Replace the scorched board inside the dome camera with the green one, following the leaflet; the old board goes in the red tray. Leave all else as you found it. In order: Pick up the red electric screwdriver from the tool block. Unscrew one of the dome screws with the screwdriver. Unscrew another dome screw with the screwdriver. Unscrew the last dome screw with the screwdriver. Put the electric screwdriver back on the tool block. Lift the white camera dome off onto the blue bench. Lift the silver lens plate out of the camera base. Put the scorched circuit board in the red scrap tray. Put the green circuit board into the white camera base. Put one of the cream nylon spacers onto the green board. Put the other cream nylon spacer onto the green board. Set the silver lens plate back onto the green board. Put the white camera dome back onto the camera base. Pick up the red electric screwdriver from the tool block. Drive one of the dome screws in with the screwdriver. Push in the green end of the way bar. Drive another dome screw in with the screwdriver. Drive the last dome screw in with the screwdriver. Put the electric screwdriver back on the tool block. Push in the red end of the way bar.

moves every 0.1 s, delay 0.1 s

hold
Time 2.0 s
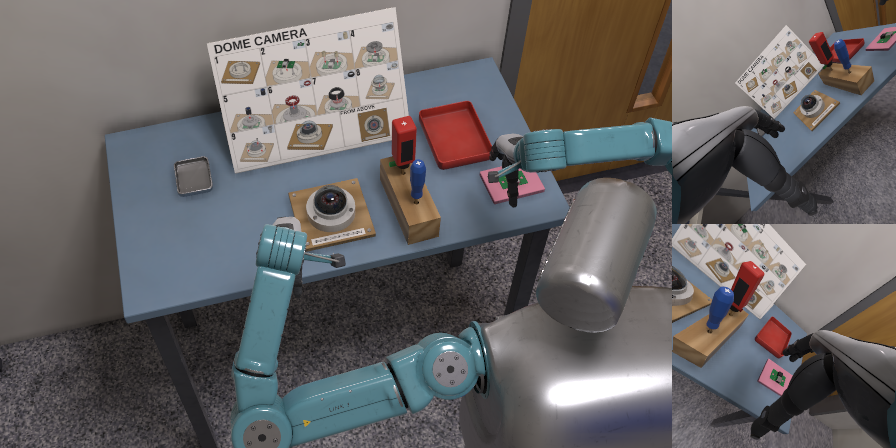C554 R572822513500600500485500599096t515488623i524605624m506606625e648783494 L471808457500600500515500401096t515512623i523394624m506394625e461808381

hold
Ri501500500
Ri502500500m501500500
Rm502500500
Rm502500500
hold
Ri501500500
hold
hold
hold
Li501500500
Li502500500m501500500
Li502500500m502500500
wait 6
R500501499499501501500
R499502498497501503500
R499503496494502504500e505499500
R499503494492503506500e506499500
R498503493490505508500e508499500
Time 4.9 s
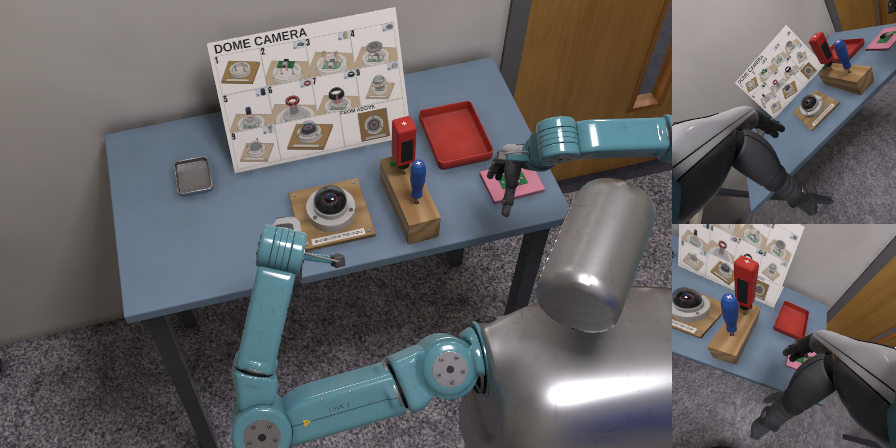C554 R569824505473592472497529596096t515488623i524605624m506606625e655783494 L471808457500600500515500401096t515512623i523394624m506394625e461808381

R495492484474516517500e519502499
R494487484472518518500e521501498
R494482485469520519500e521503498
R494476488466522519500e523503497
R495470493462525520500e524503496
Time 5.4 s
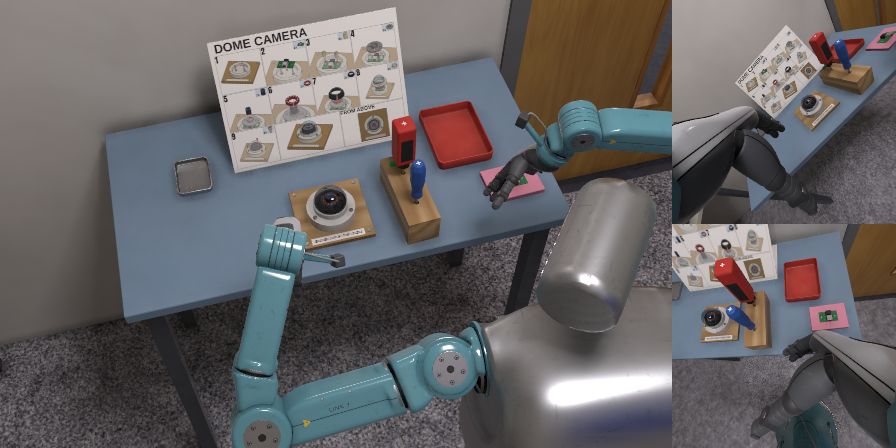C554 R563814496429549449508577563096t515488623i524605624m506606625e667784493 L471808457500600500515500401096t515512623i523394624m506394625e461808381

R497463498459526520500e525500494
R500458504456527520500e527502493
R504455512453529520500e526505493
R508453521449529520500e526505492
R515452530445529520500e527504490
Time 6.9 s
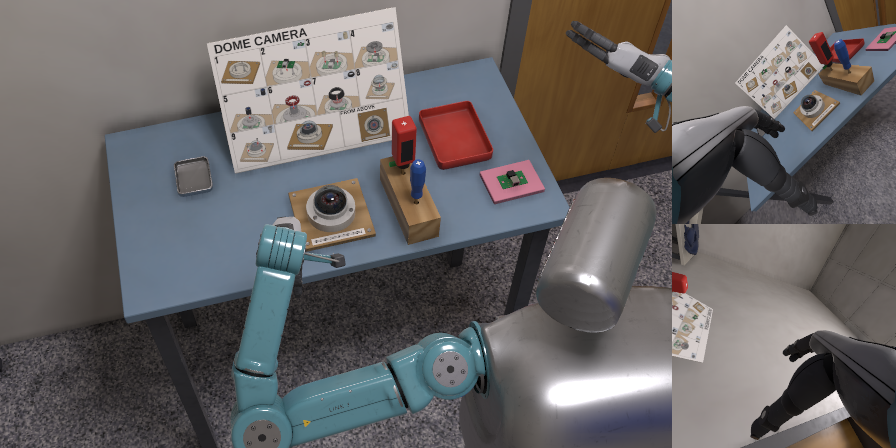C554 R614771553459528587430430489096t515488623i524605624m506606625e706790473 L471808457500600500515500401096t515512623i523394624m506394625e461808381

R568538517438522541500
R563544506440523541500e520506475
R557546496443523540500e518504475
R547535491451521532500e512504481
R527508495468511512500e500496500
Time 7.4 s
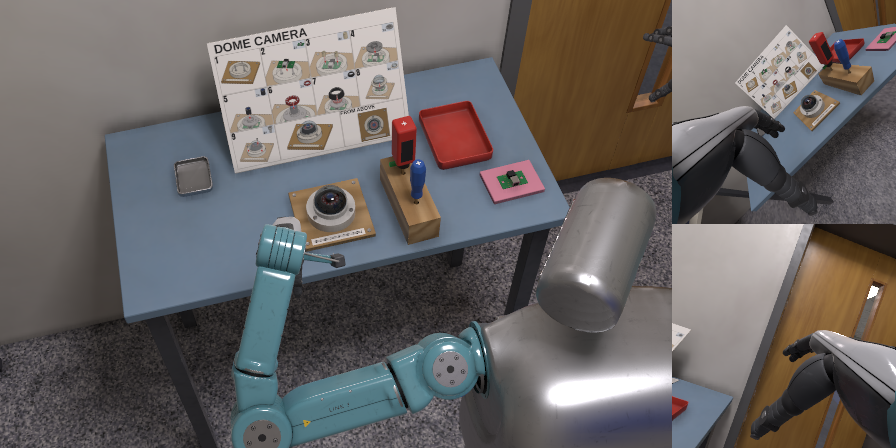C554 R648794555446570547504447584096t515488623i524605624m506606625e716794459 L471808457500600500515500401096t515512623i523394624m506394625e461808381

R505480501487497492500e488488516
R491464502499487482500e482484524
R486462498503483481500e480483523
R484464493504480483500e480483520
R482465488505478485500e480486519
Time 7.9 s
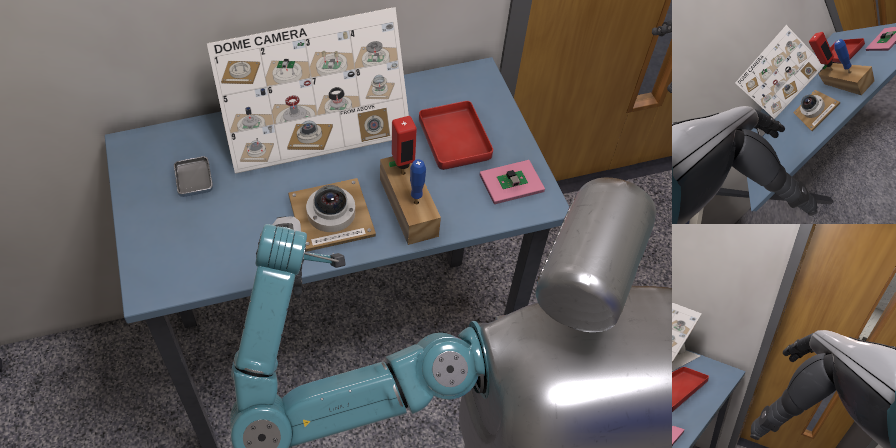C554 R648783554455585528486463592096t515488623i524605624m506606625e711789466 L471808457500600500515500401096t515512623i523394624m506394625e461808381

R481467485506476486500
R480469482507475488500
R481470480508474490500
R482472478508473492500
R483476479508473493500
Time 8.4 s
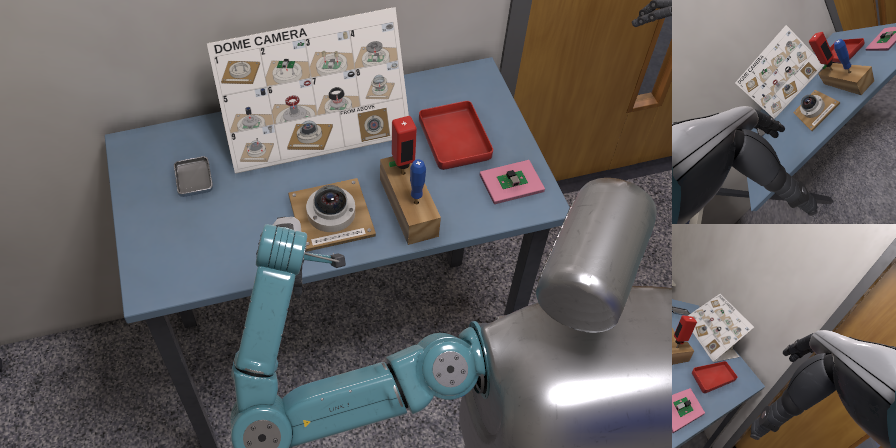C554 R639766544464591520440461570096t515488623i524605624m506606625e701781474 L471808457500600500515500401096t515512623i523394624m506394625e461808381

R482484482508475492500
R478502490506477490500
R474527502502479487500
R473549511497483485500
R474557513495487485500e472515521
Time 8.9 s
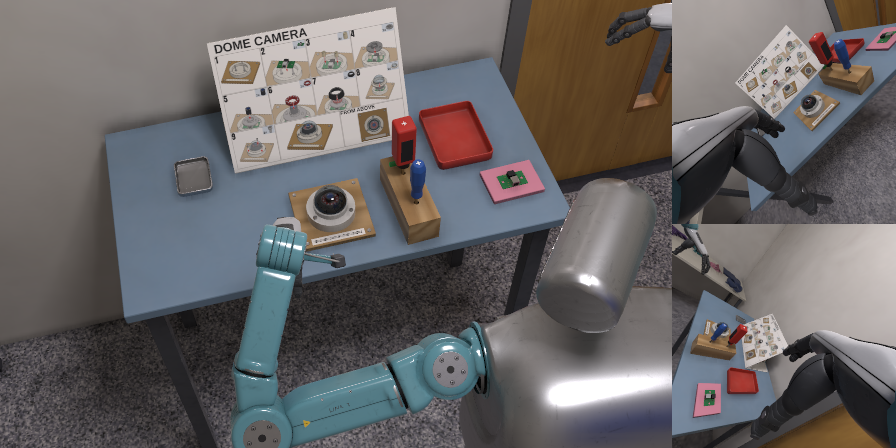C554 R627769539474596514411471534096t515488623i524605624m506606625e690777481 L471808457500600500515500401096t515512623i523394624m506394625e461808381

R477555510495489486500
R481548506496490488500
R485540503497491490500
R488533501497492492500
R490526501498493494500
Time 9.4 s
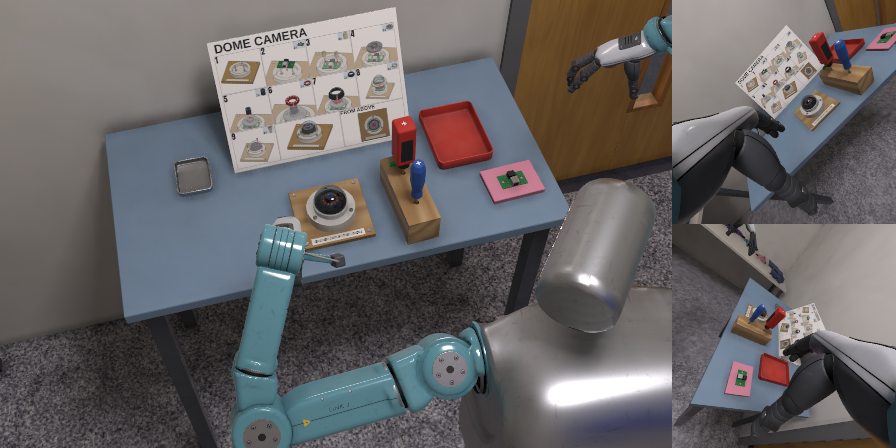C554 R618795543494600502402494517096t515488623i524605624m506606625e678785490 L471808457500600500515500401096t515512623i523394624m506394625e460808381

R493518501498496495500
R497511500499498497500
hold
hold
hold
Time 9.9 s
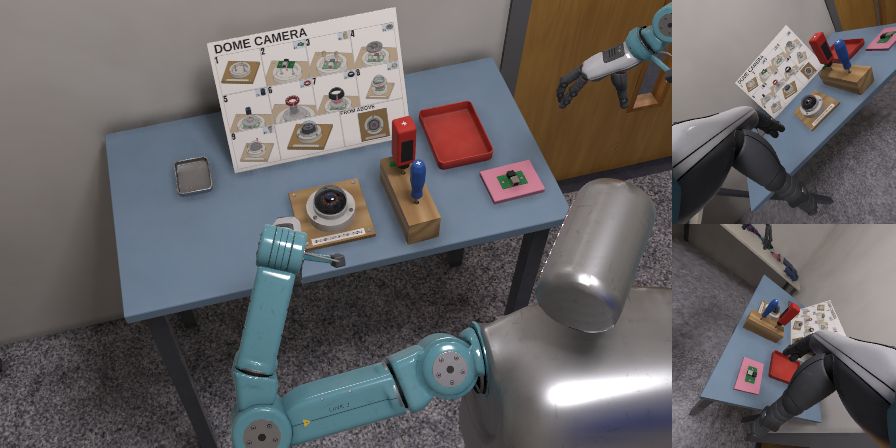C554 R616801543500600500401500512096t515488623i524605624m506606625e674787492 L471808457500600500515500401096t515512623i523394624m506394625e460808381

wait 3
B501502504
B504507515
B508514531
B511521547
B514526559
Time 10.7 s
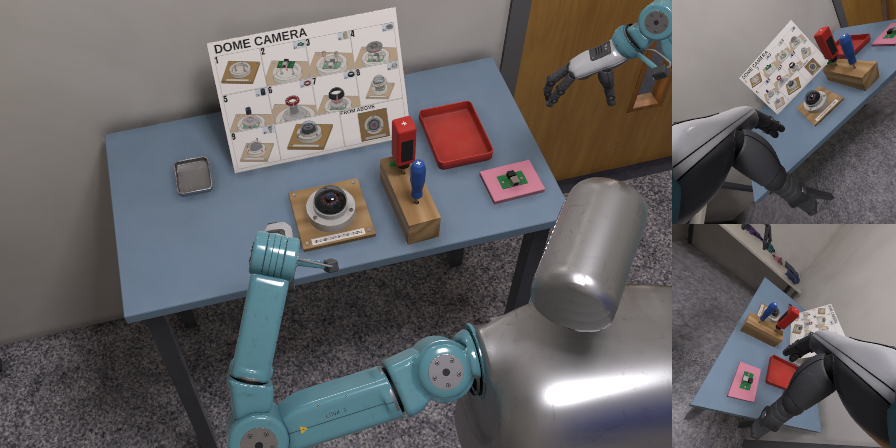C554 R602801546500600500400500505096t515488623i524605624m506606625e659787500 L463808450500600500521500402096t515512623i523394624m506394625e456808372

B515529566
B516530568
B516530566
B514527560
B511522550
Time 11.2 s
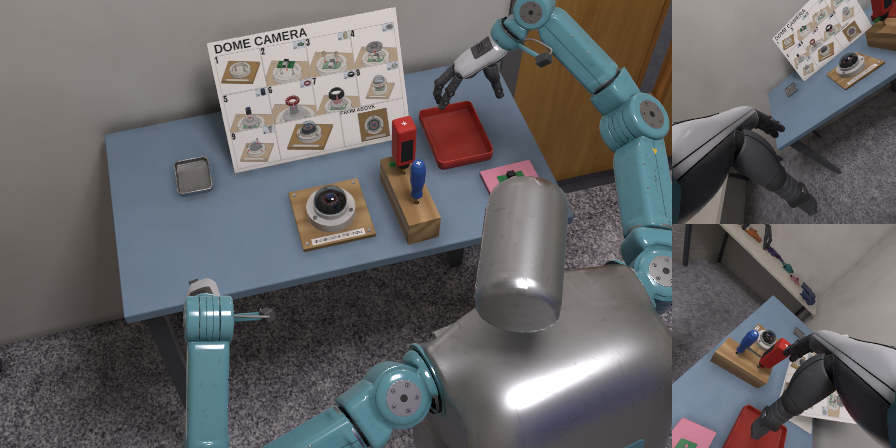C554 R550801547500600500402500483096t515488623i524605624m506606625e621787515 L436808423500600500543500410096t515512623i523394624m506394625e448808348

B508516537
B505509521
hold
hold
hold
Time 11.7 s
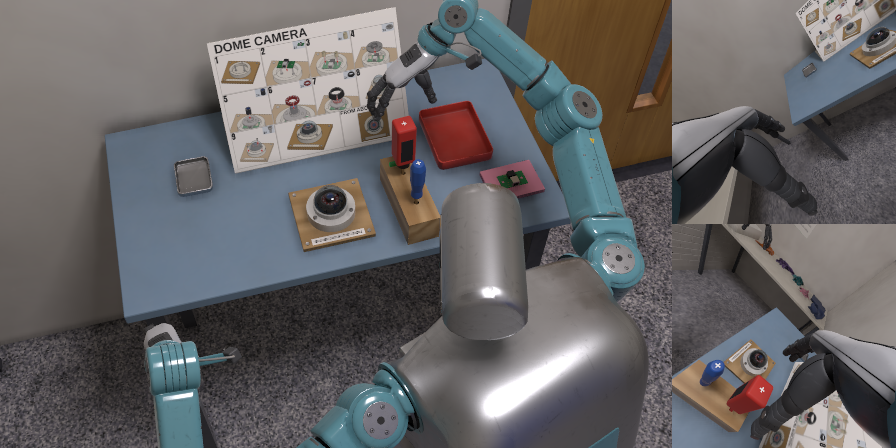C554 R523801543500600500404500471096t515488623i524605624m506606625e598787520 L425808407500600500553500415096t515512623i523394624m506394625e446808333

hold
hold
hold
hold
hold
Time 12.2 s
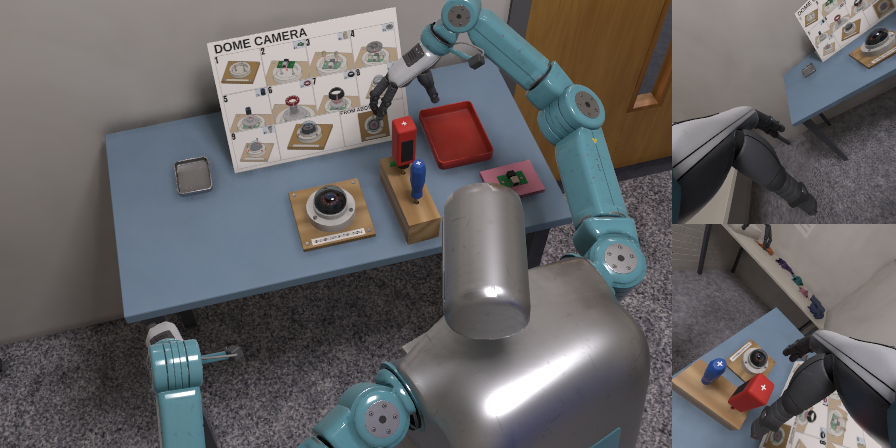C554 R525801544500600500404500471096t515488623i524605624m506606625e598787520 L426808407500600500553500415096t515512623i523394624m506394625e446808334

L499501500
L499502500501501499500
L498503500501501498500
L497503501502501498500e500505502
L496505501502502497500e499507503
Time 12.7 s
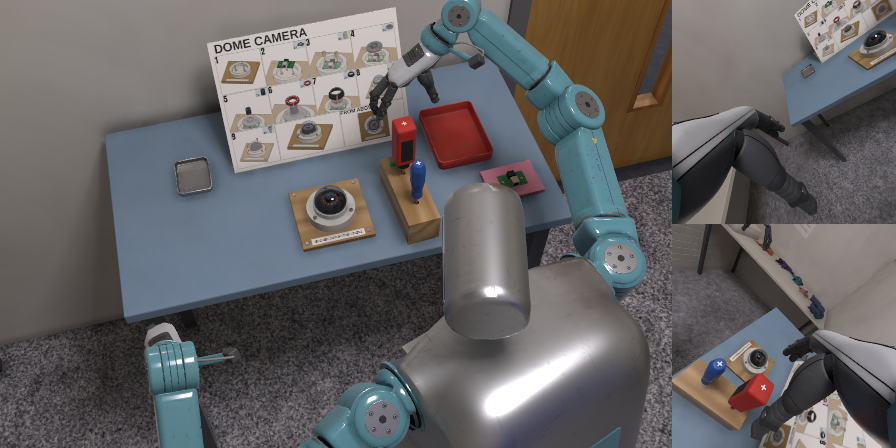C554 R524801544500600500404500471096t515488623i524605624m506606625e598787520 L425809407502600501552500415096t515512623i523394624m506394625e447809333

L495506502503503497500e501509500
L495508502504503496500e501511501
L495510503504503496500e501513501
L494511505505504495500e500513503
L493512507506505495500e500514504
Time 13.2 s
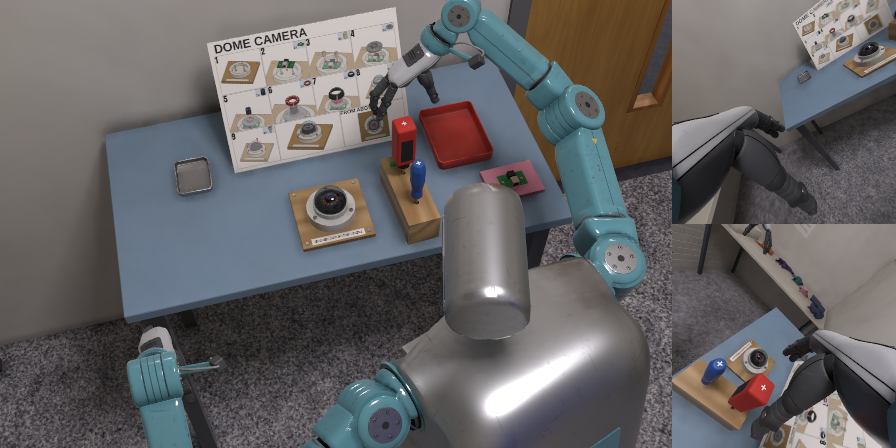C554 R524801544500600500404500471096t515488623i524605624m506606625e598787520 L423813409509599507548502412096t515512623i523394624m506394625e447814334

L493513508506506494500e500516504
L493515511507506494500e499517507
L494516514508507494500e498520510
L495517517508508494500e498519510
L496518520509508494500e497519513
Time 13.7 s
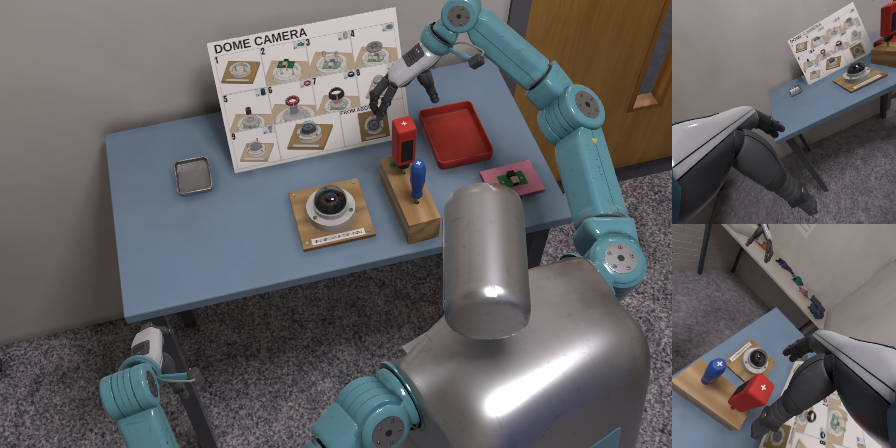C554 R524801544500600500404500471096t515488623i524605624m506606625e598787520 L420821415521596517537508408096t515512623i523394624m506394625e446822337

L497518524509509495500e496520516
L498517528510510495500e495520520
L500516532510510496500e494519523
L502515536510511496500e493517525
L505514540510511497500e492515527
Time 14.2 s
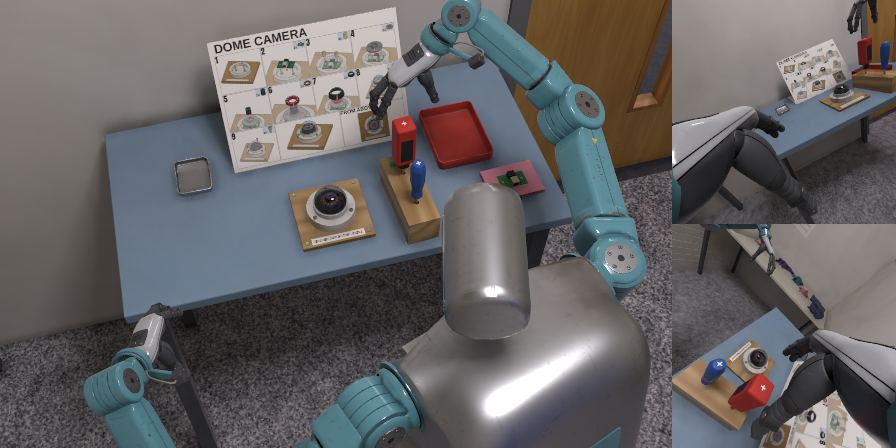C554 R524801544500600500404500471096t515488623i524605624m506606625e598787520 L420829430534590528522521405096t515512623i523394624m506394625e444832347

L508513543510512498500e492513529
L511511545509512499500e492510531
L512508546509512500500e492507533
L514506547508512501500e492504534
L517504547507512502500e491501534
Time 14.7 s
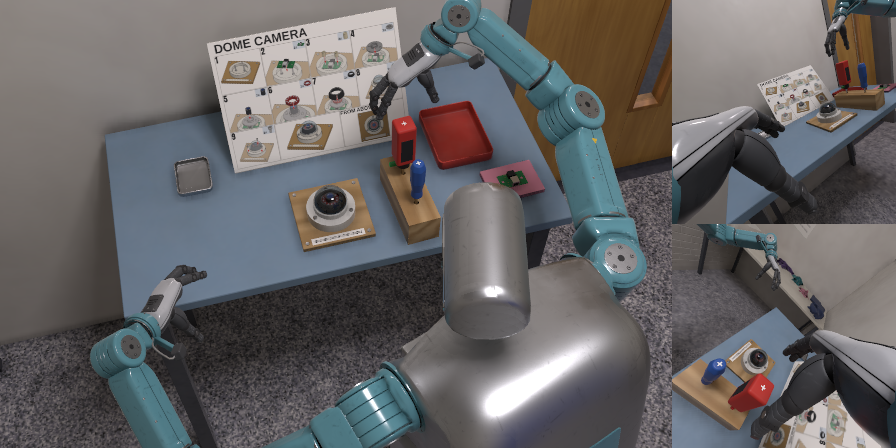C554 R524801544500600500404500471096t515488623i524605624m506606625e598787520 L426835453544583533501536407096t515512623i523394624m506394625e439837363

L518502546507511503500e492497533
L519501544506511504500e493494532
L520500542505511506500e493491532
L519500540505510507500e493489530
L518499537504509507500e494487528
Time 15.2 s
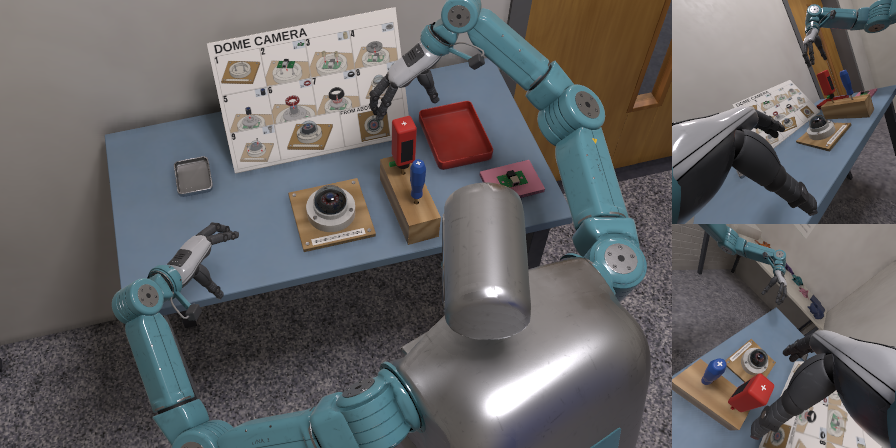C554 R524801544500600500404500471096t515488623i524605624m506606625e598787520 L436835477545584532478545413096t515512623i523394624m506394625e435835381

L517498533503508508500e495485526
L515497529503507509500e496483524
L513497526503506509500e497483521
L510498524502506508500e498483519
L509498521501505508500e498483518
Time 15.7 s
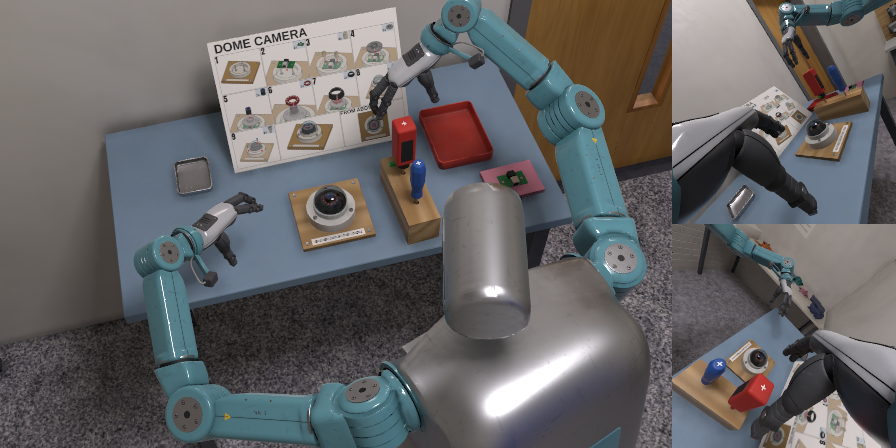C554 R524801544500600500404500471096t515488623i524605624m506606625e598787520 L444834493536588530460544420096t515512623i523394624m506394625e433827395

L507498518501504508500e499485514
L505498514502503508500e498484511
L503498512501503507500e500488509
L502498509501502506500e500490508
L501498508501502505500e500491506
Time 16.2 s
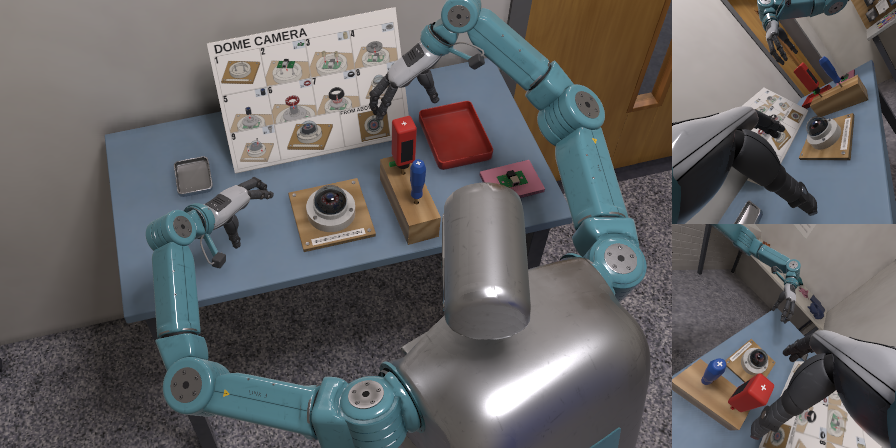C554 R524801544500600500404500471096t515488623i524605624m506606625e598787520 L447834501526592530448540424096t515512623i523394624m506394625e433819403

L500498506500501504500e500492504
Le500495503
L501500501500500501500
hold
L500500500
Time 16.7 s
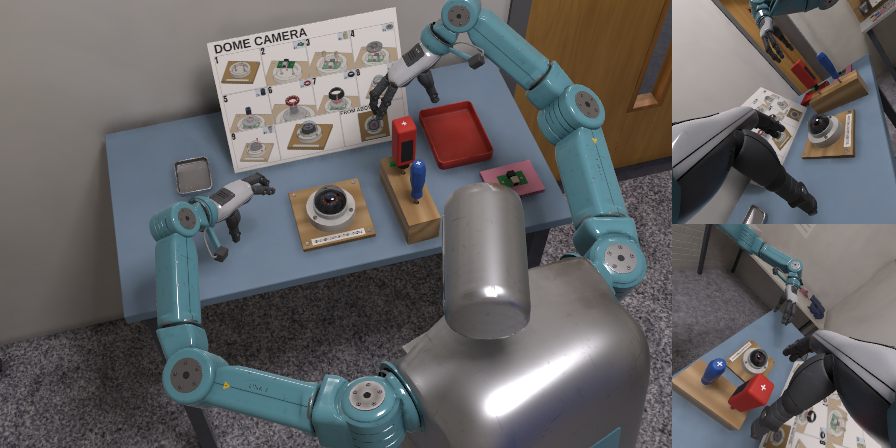C554 R524801544500600500404500471096t515488623i524605624m506606625e598787520 L447833503522593530445537425096t515512623i523394624m506394625e433815405

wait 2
Rt500505501i500491501m500494500 Lt500496501i500506501m500505500
R499500499t500511501i500486501m500489500
R499506499t500512501i500486500m500488500 Lt500495501m500505500
R499513499t500513500i500489500m500488500 Lt500495501i500502500m500501500
R499513500t500510500i500495500m500489500 Lt500491502i500504501m500502501
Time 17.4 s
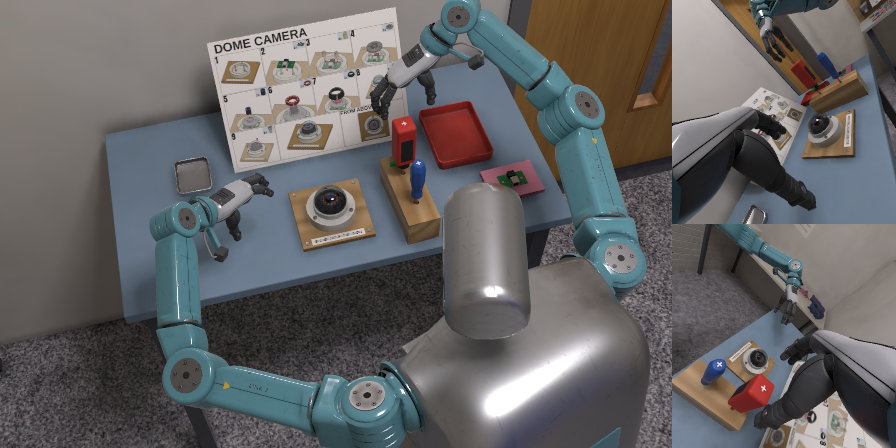C554 R524802543500600500404500471081t515498624i524592625m506596625e598788520 L447833503522593530446537425093t515508624i523400625m506399625e433815405

R500509500t500505500i500497500m500495500 Lt500499500i501500500m500501500
R500504500m501500500
Rt500505500i500497500m500499500
Rt500502500i500499500m500498500 Li500499500
R500501500500499500500t500503500i500498500m500497500 Lt500501500
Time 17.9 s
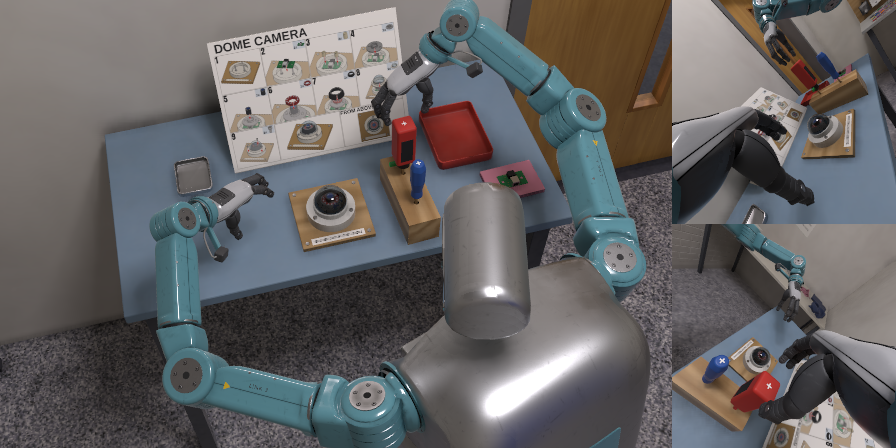C554 R524806543500600500404500471065t515507624i524585625m507588625e600790520 L447833503522593530445537425089t515505625i524401625m506400625e433815405

Rt500499500i500501500
hold
Ri500501500
hold
Rt500503500i500497500m500497500
R500502500t500505500i500495500m500495500
R500506500i500495500m500495500
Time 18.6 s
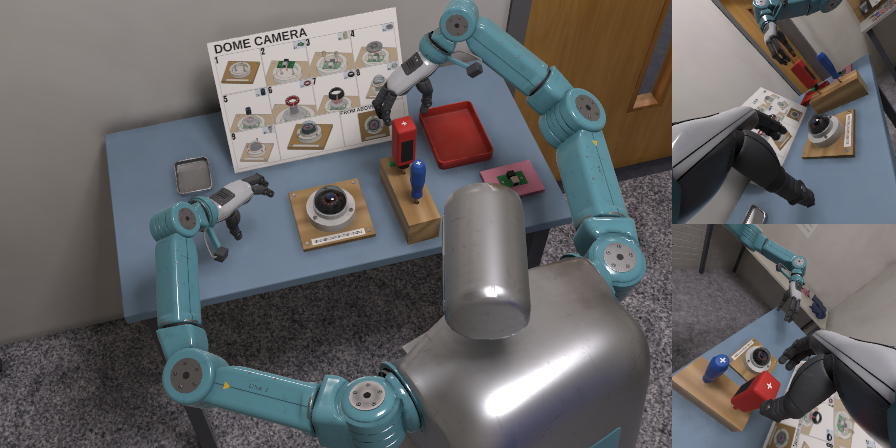C554 R524806543500600500404500471059t515510624i524584625m507584625e599790521 L447833503522593530446537425090t515506625i524401626m506400625e433815405

R500511501i500499500m500499500
R500516501t500509499i500495500m500496499
R500523500500501500500t500501500i500499500m500499500
R500529500t500506500i500495500m500495500
R500531500t500497500i500501500m500501500
